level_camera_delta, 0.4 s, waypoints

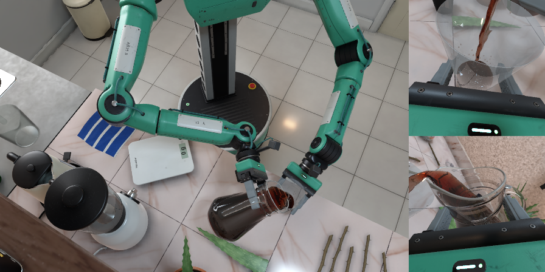R 95 854 189, 20 6 -98, -45 -88 -15, 84. L 178 985 226, -60 46 -65, -73 0 68, 72. Camera 1046, -6 90 43, 100 7 0

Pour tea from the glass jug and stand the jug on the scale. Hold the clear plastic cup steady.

R499498501498500503492 L500500500501500500498
